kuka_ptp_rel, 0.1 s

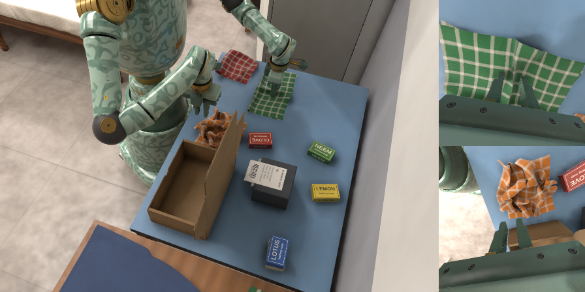R joints 34 53 -42 134 112 -135 22, 328 -246 138, -1 0 -100, 100 0 -1, 18. L joints 47 -1 -46 65 66 -117 83, 503 35 14, 0 0 -100, 4 -100 0, 29. Torso joints 348. Base. Camera 639 -946 1063, -19 53 -83, 94 34 0

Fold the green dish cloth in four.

R: PTP_REL {A1 0.00, A2 -0.02, A3 0.01, A4 -0.05, A5 0.00, A6 0.00, A7 -0.04}
L: PTP_REL {A1 0.02, A2 -0.03, A3 -0.04, A4 -0.15, A5 -0.09, A6 0.17, A7 -0.13}
L: GRIP(22.1)
